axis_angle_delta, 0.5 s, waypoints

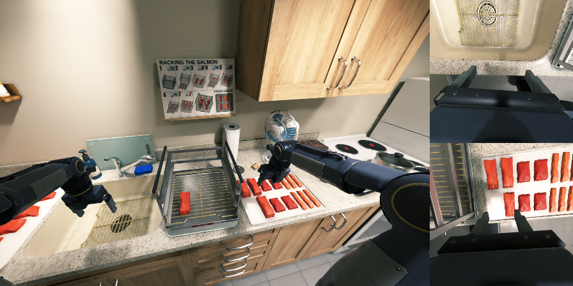R 481 -307 390, 26 2 -97, 6 -100 0, 57. L 458 400 358, 1 0 -100, 0 -100 0, 110. Base. Head -8 32. Camera 61 -12 887, 84 -12 -53, -14 -99 0

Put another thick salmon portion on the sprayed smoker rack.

right position: -0.9 -3.4 -10.4; rotation: -0.03 0.22 0.97 0.5
left position: 0.0 0.0 0.0
base: 0.0 0.0 0.0
